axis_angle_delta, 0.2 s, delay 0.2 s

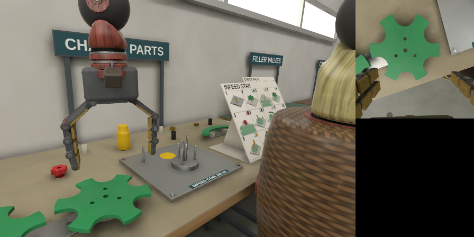R 457 219 959, -2 -2 -100, -67 -74 2, 132. Base. Camera 182 525 1140, 41 -88 -23, -90 -43 2

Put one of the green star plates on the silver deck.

position: 1.3 2.8 -4.1; rotation: 0.33 -0.21 -0.92 2.6
base: 0.0 0.0 0.0
